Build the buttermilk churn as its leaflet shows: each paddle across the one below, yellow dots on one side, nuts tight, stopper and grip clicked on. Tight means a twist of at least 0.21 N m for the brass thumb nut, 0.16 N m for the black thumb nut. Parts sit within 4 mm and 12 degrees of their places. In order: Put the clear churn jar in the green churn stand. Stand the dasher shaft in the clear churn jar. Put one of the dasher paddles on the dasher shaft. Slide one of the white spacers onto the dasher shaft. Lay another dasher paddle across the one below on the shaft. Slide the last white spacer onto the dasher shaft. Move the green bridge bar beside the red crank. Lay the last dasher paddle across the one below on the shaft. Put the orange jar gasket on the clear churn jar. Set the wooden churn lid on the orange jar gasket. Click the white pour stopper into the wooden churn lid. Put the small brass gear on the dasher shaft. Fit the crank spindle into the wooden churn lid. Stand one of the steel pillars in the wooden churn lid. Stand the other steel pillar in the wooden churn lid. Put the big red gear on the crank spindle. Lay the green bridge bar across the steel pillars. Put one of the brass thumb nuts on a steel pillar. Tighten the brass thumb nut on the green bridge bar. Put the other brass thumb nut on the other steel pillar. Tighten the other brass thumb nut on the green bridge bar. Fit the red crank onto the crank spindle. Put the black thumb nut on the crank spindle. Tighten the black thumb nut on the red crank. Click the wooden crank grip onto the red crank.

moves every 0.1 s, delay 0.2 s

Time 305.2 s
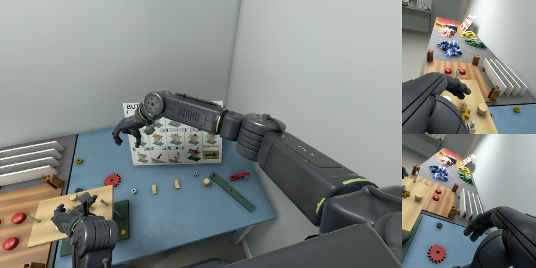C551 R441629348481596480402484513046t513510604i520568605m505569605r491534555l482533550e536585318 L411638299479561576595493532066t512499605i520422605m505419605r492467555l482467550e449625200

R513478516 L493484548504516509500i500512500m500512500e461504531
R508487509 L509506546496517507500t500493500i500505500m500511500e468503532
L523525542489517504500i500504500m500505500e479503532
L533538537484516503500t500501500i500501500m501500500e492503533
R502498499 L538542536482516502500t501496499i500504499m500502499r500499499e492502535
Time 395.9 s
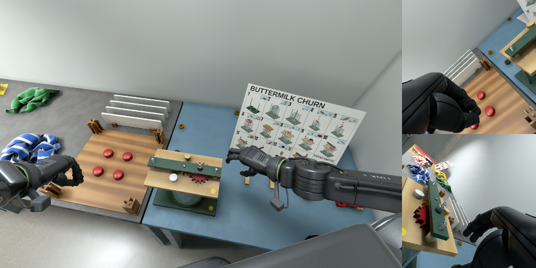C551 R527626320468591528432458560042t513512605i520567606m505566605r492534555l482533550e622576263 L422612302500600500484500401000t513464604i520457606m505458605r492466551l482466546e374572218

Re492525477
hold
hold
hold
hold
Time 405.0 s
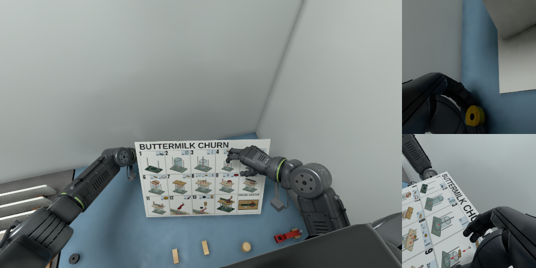C551 R527626320468591528432458560042t513512605i520567606m505566605r492534555l482533550e574622228 L442682356483597518425500434026t512481605i520442606m506442605r492467556l482467550e419607269

Lt501488497i499505498m500504498r500500498l500500498
Lt501486496i499507498m499505498r500500497
L500499499m499506498l501500498
L500494499i499508498r500500497l501500498
L500488499
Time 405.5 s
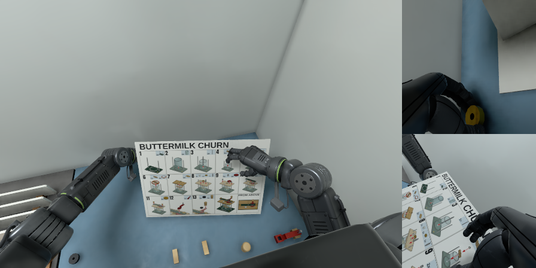C551 R527626320468591528432458560042t513512605i520567606m505566605r492534555l482533550e574622228 L442682356483597518425499434023t512479604i520443605m505443605r492467554l482467548e419607269

L500479499r500500498l500500498
L500475499t501489498i499507499m500505499r500500498l500500498
L500479499t501491498i499506499m500504499r500500498
Lr500500498l500499498
Lr500499498
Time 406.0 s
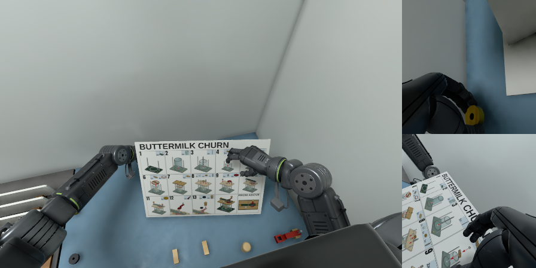C551 R527626320468591528432458560042t513512605i520567606m505566605r492534555l482533550e574621228 L442676356483597518425499434023t512479604i520443606m505443605r492467550l482467545e414606267

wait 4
L501499499r499499499l500499499
hold
hold
L495487484500505499500
L489474468500509499500
L484464454500513499500
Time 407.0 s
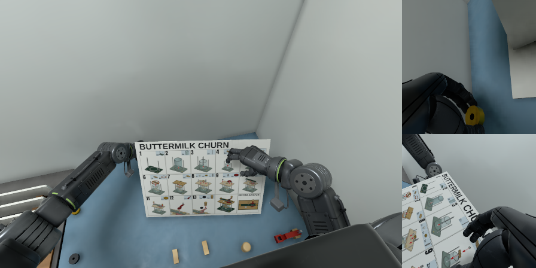C551 R527626320468591528432458560042t513512605i520567606m505566605r492534555l482533550e574621228 L442674356483597518425499434023t512479605i520443606m505443605r491465547l482465543e413606266

L482462449500515499500t501489497i499507498m501505498r500499500
L482462449499516499500t501487497
L483463449499516499500r500499499
L483463450499515499500e461472465
L483463450499515499500m499505498
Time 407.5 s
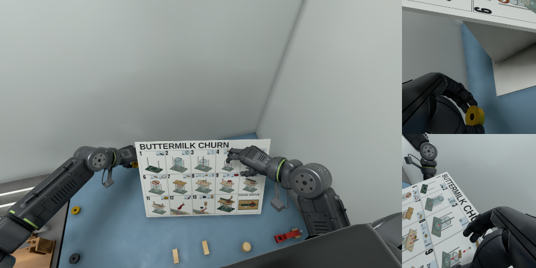C551 R527626320468591528432457560042t513512605i520567606m505566605r492534555l482533550e574622228 L436660339488597521414500449023t512479604i520444606m506444605r491464547l482465543e394600250

L483463451499515499500
L484464453498515499500
L487469459498513499500
L490476468499510499500
L494485480499506499500
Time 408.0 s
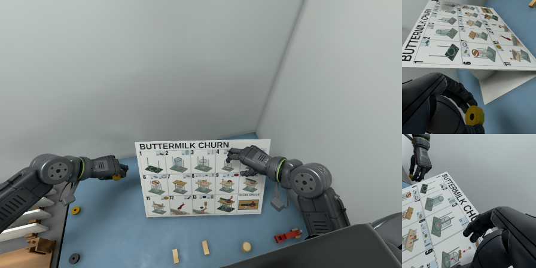C551 R527626320468591528432458560042t513512605i520567606m505566605r492534555l482533550e574622228 L429646321493597523406501466023t512479604i520444606m505444605r491464547l482465543e383590238

hold
L500497496
hold
hold
hold
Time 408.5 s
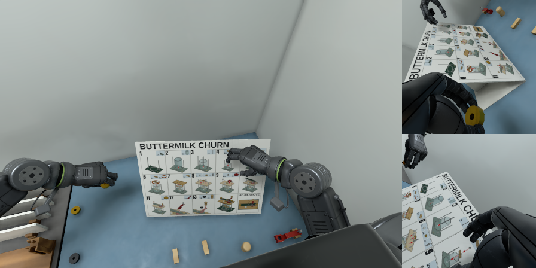C551 R527626320468591528432458560042t513512605i520567606m505566605r492534555l482533550e574622228 L427640313496597523403501475023t512479604i520444606m505444605r491464547l482465543e379584232

B497501500
B487504500
B473508499
B460512499
B449516499
B442518499
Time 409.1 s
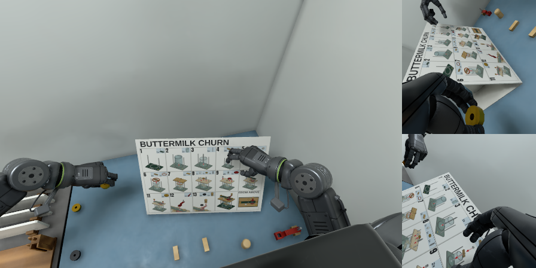C552 R527626318468591527432458560042t513512605i520567606m505566605r492534555l482533550e574621222 L427640311496598522403501475023t512479604i520444606m505444605r491464547l482465543e378583226

B439519499
B441518499
B447516499
B456513499
B467510500
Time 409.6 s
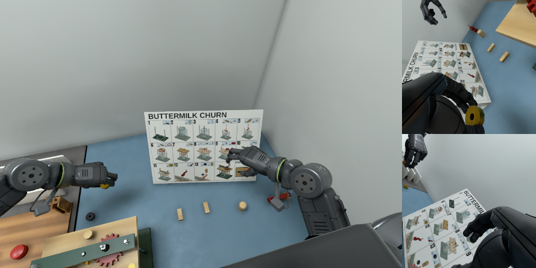C551 R527626320468590528432457559042t513512605i520567606m505566605r492534555l482533550e574622229 L427639313496597523403502475023t512479604i520444606m505444605r491464547l482465543e379584233

B481506500
hold
hold
hold
hold
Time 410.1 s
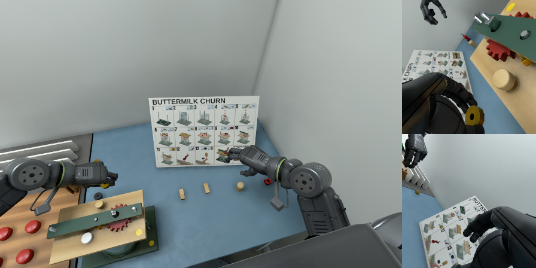C551 R527626321468590528432457559042t513512605i520567606m505566605r492534555l482533550e574622230 L427639313496597523403502475023t512479604i520444606m505444605r491464547l482465543e379584234

hold
hold
hold
hold
hold
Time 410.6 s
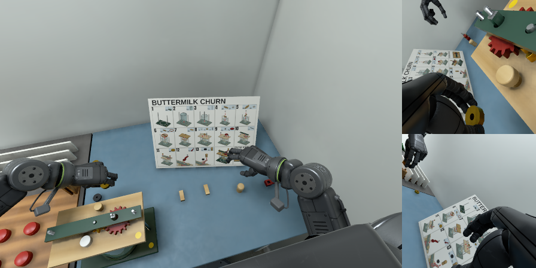C551 R527626320468591528432457560042t513512605i520567606m505566605r492534555l482533550e574622228 L427639312496597522403501475023t512479604i520444606m505444605r491464547l482465543e378584232

hold
hold
hold
L496484491503500489500
L491470485505500478500
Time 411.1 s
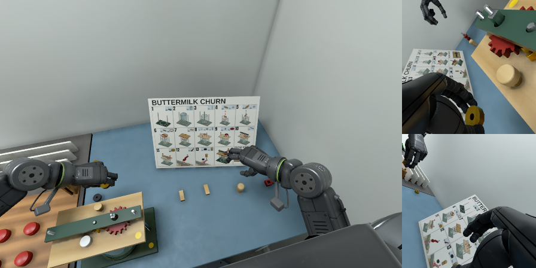C551 R527626320468591528432458560042t513512605i520567606m505566605r492534555l482533550e574622228 L427640312496597522403501475023t512479604i520444606m505444605r491464547l482465543e379584232

L487458479508500470500
L485455477509500468500
L485458478509500467500
L485461478509500467500
L484465475508500471500
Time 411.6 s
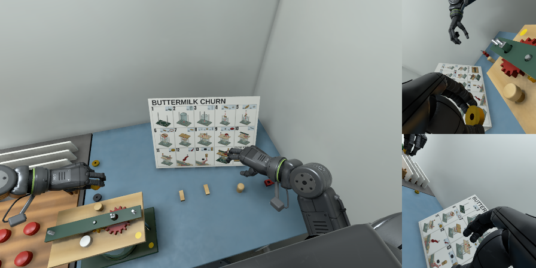C551 R527626320468591528432458560042t513512605i520567606m505566605r492534555l482533550e574622228 L424626306527592530409534477023t512479604i520444606m505444605r491464547l482465543e375574219

L482468470506500477500e498476474
L482477467504500486500e500479474
L484487466e504490472
L486494468500501501500e508500468
L488497471497501511500e512509465
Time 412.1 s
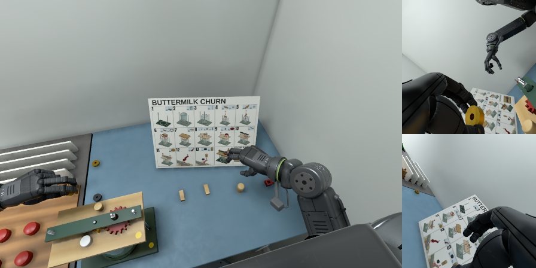C551 R527626320468591528432458560042t513512605i520567606m505566605r492534555l482533550e574622228 L417613295555574538426564481023t512479604i520444606m505444605r491464547l482465543e374566208

L490497475494501521500e514512466
L492497478492500529500e515513468
L493497480491500532500e513511475
L493498480491499534500e511508481
L493501482492499532500e508504486
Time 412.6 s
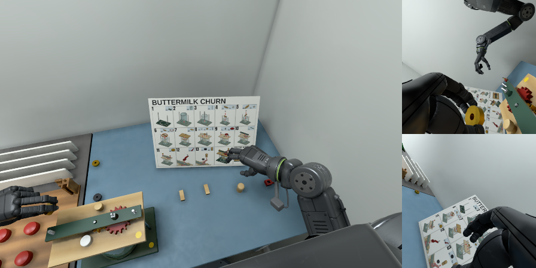C551 R527626320468591528432458560042t513512605i520567606m505566605r492534555l482533550e574622228 L412612284537587533413545479023t512479604i520444606m505444605r491464547l482465543e380571195

L494506484493499530500e505500490
L496512487494500523500t500487497i499508498m500505499e504504495
L498520492496500514500e503506497
L499521496
L500515498
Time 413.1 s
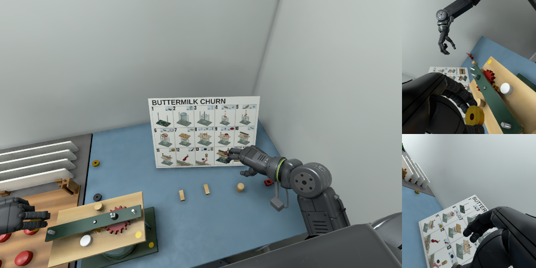C551 R527626320468591528432458560042t513512605i520567606m505566605r492534555l482533550e574622228 L408615277498597524403504476023t512479604i520444606m505443605r491464547l482465543e382573191

hold
Lt503487497
hold
hold
L501500500
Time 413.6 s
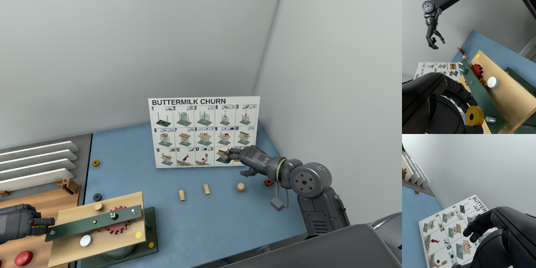C551 R527626320468591528432458560042t513512605i520567606m505566605r492534555l482533550e574622228 L408620276495597523403501475023t511479604i520444606m505443605r491464547l482465543e383573190

hold
L501504501
L502508501501500500500
L502510501
L502509500e503507499
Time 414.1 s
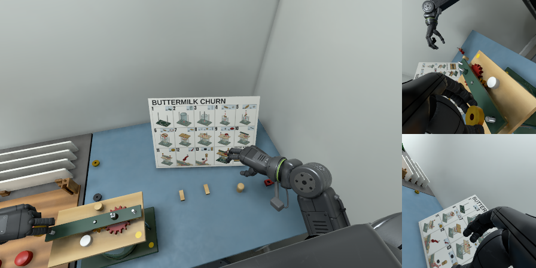C551 R527626320468591528432458560042t513512605i520567606m505566605r492534555l482533550e574622228 L408621277496597523403501475023t512479604i520444606m505444605r491464547l482465543e383573191

L502507500501500500500e504510499
L502506500e505512499
L501506500
L501506500
L501505500
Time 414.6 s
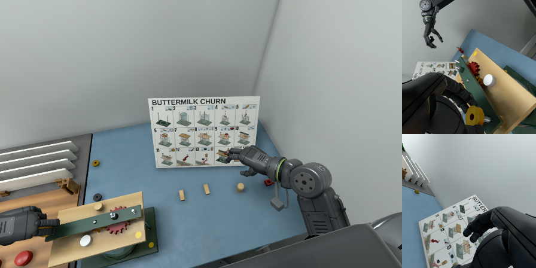C551 R527626320468591528432458560042t513512605i520567606m505566605r492534555l482533550e574622228 L408625277496597524403502476023t512479604i520444606m505444605r491464547l482465543e384577190

hold
hold
hold
hold
hold
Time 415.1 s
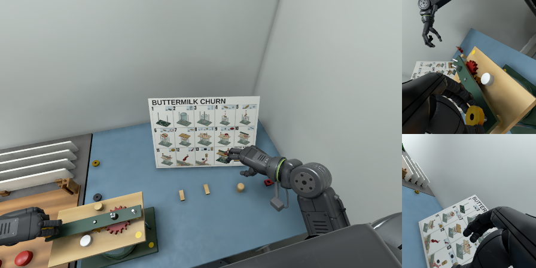C551 R527626320468591528432458560042t513512605i520567606m505566605r492534555l482533550e574622228 L408626277496597524403502475023t512479604i520444606m505444605r491464547l482465543e384577191

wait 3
L501503500
L501506500t501490498i499506498m500504498
Lt500497500i500502500m500501500
Lt500501500i500499500m500499500
Lt500501500i500498500m500498500
Lt500502500i500498500m500498500
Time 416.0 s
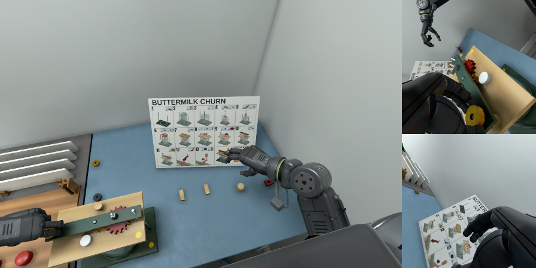C551 R527626320468591528432458560042t513512605i520567606m505566605r492534555l482533550e574622228 L408628277496597524403502475025t512481605i520443606m505443605r491464547l482465543e384577191

Lt500502500i500497500m500497500
Lt500505500i500494500m500494500r500501501l500500501
Lt501505500i500493500m500493500r500502503l501502502
Lm500495500r500501505l500501503
Lt501501500l501502504
Lr500500502l500501505
Lr500500502
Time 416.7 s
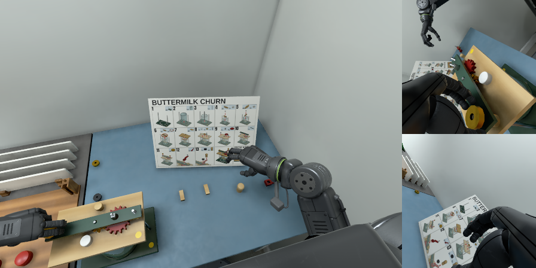C551 R527626320468591528432458560042t513512605i520567606m505566605r492534555l482533550e574622228 L408628277496597524403502475039t512486605i520435606m505435605r491466550l482467544e384577191

hold
L502500500499502500500t500505500i500495500m500495500r500500502
L503500500497505500500t500511500i500490500m500490500r500500502
L503499500496509499500t500516500i500485500m500485500
L503499501495511499500t500515500i500486500m500486500
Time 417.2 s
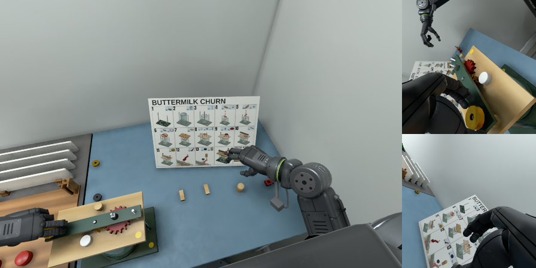C551 R527626320468591528432458560042t513512605i520567606m505566605r492534555l482533550e574622228 L408628277496597523403502477048t513490605i520430606m505431605r491466554l482468549e383576192

L504499500495511499500r500500501
L504499501495511499500
L504499500495511499500l500500501
L504499500494512499500
L505498499494512499500e485469528
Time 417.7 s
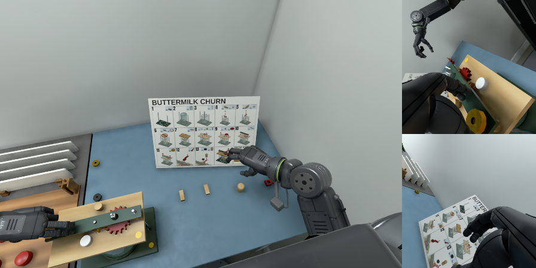C551 R527626320468591528432458560042t513512605i520567606m505566605r492534555l482533550e574622228 L410628277501599516400502493077t513505605i520416606m505417605r492466555l482468550e378571200

L504498499495512499500e485458532
L504498499495511499500
L503499498495511499500
L503499498494511499500
L504499498495511499500
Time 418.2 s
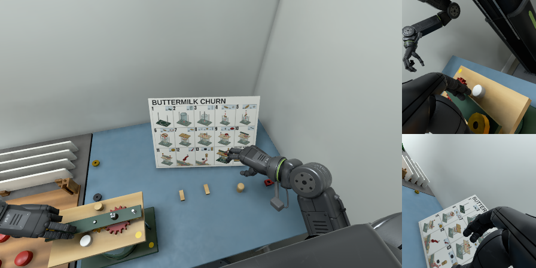C551 R527626320468591528432458560042t513512605i520567606m505566605r492534555l482533550e574622228 L411628277504600508401503510077t513505605i520416606m505417605r492466555l482468550e372553214

L504498499495511499500
L503498498495511499500
L502498498496509499500
L501498499497506499500
L501499499
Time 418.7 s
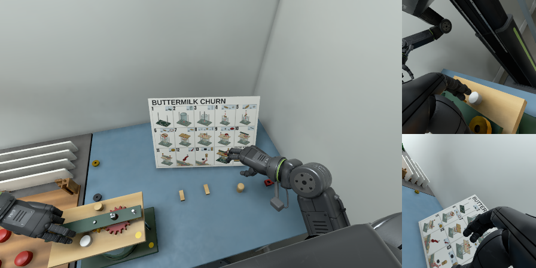C551 R527626320468591528432458560042t513512605i520567606m505566605r492534555l482533550e574622228 L412627276506600499403506525076t513505605i520416606m505417605r492466555l482468550e372542227

L501499499
hold
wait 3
L501499498
hold
hold
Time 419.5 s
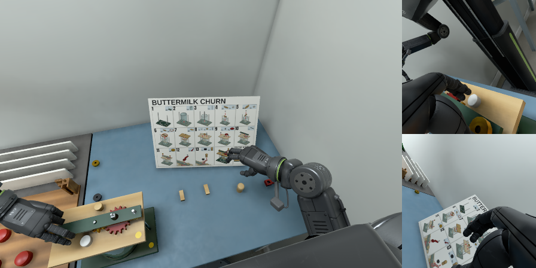C551 R527626320468591528432458560042t513512605i520567606m505566605r492534555l482533550e574622228 L412627276507600498404507527076t513505605i520416606m505417605r492466555l482468550e372541229

hold
hold
L506498499
L512497499
L515497503
L515498507
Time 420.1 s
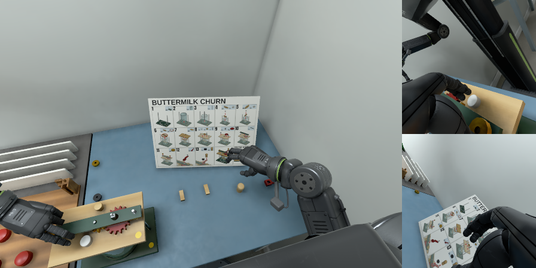C551 R527626320468591528432458560042t513512605i520567606m505566605r492534555l482533550e574622228 L413627275507600498404507527076t513505605i520416606m505417605r492466555l482468550e372541229

L516499507t499496501
L518500504t499494501
L519499497t498491502
L518499491t500490502
L512499485t502490502
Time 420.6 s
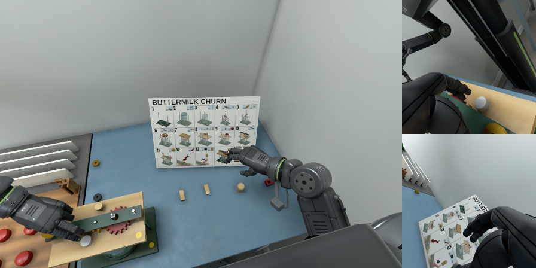C551 R527626320468591528432458560042t513512605i520567606m505566605r492534555l482533550e575622228 L419627278506600498404507527081t511511603i520416606m505417605r492466555l482468550e373539234

L506499481t505491502
L498500481t506494501e497505478
L491500484t508498501e498505479
L487500491t504503500e498506481
L485500497t500506500e499505488
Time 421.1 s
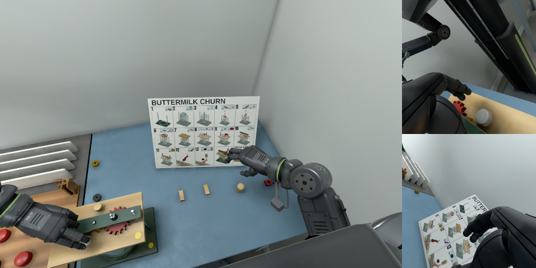C551 R527626320468591528432458560042t513512605i520567606m505566605r492534555l482533550e574621228 L421627272507600498404507527070t512499605i520416606m505417605r492466555l482468550e372541228

L485500504t499509499
L487500510t497510498
L491500515t495511497
L498500518t492511497
L506499518t489509497
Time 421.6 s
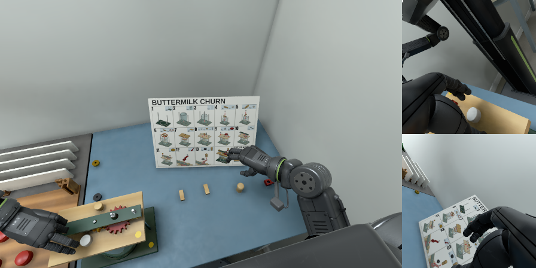C551 R527626320468590528432457559042t513512605i520567606m505566605r492534555l482533550e574622229 L416627272507600498404507527071t519500606i520416606m505417605r492466555l482468550e372542227

L513499515t488504499
L517499508t490498500
L518499500t496496501
L516499491t503494502
L512499486t505495502
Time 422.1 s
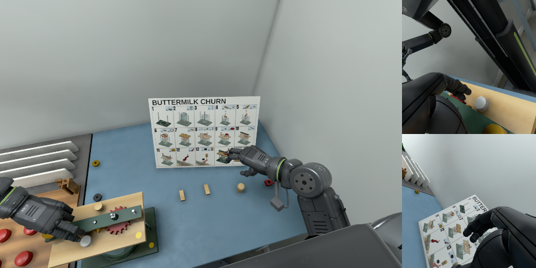C551 R527626320468591528432458560042t513512605i520567606m505566605r492534555l482533550e574622228 L418627277507600498404507527081t509512602i520416606m505417605r492466555l482468550e373539234

L506500483t506495502
L499500482t508497501
L493500484t511497502
L488500486t515500501
L483501493t516504500
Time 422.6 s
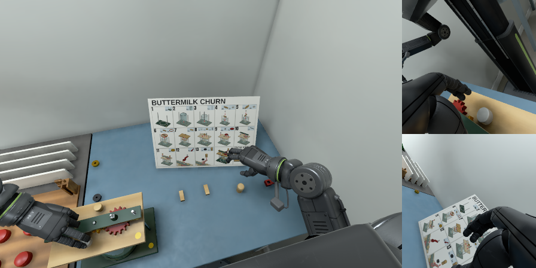C552 R527626320468591528432458560042t513512605i520567606m505566605r492534555l482533550e574621227 L422627273506600498404507528073t503502604i520416606m505417605r492466555l482468550e372541228

L481501500t512508499
L484501508t506510498
L490501513t500508498
L498500516t497504499
L505499516t496502500
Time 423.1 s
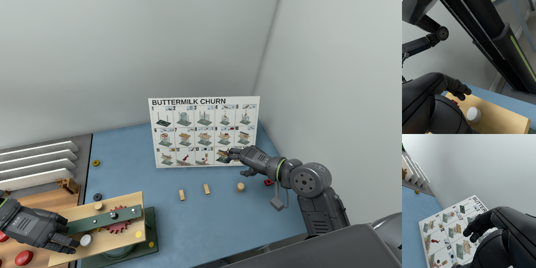C551 R527626320468591528432458560042t513512605i520567606m505566605r492534555l482533550e575622229 L416627272507600498404507527075t521504605i520416606m505417605r492466555l482468550e372542227

L511499513t494501500
L516499509t490498501
L519499502t489494502
L519499495t490490503
L515499487t494487503e500498496
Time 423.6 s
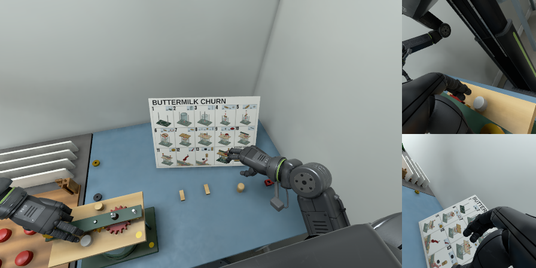C551 R527626320468591528432458560042t513512605i520567606m505566605r492534555l482533550e575622228 L418627278507600498404507527081t517515602i520416606m505417605r492466555l482468550e373539235

L510499483t499487503
L502499481t503489502
L495500483t504495501
L489500488t505500500
L486500493t504505500
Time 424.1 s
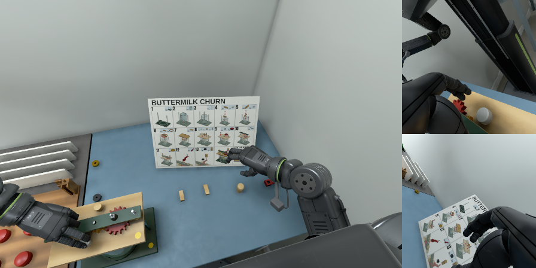C551 R527626320468591528432457560042t513512605i520567606m505566605r492534555l482533550e574622228 L422627273507600498404507527071t508500605i520416606m505417605r492466555l482468550e372540230

L485500500t504509499
L485500506t504513499
L487501513t502517498
L492501517t498519497
L500500519t493515496
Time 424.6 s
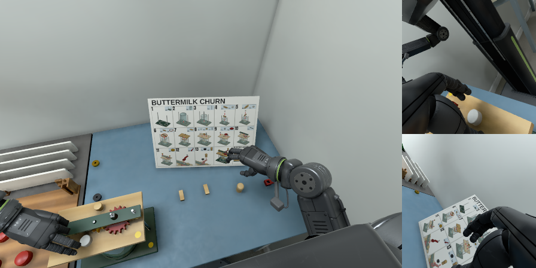C551 R527626320468590528432457559042t513512605i520567606m505566605r492534555l482533550e574622229 L416627272507600498404507527066t519495606i520416606m505417605r492466555l482468550e371541227

L508500517t492511497
L515499511t492504498
L518499503t494497500
L518499495t496493502
L515499489t498492502
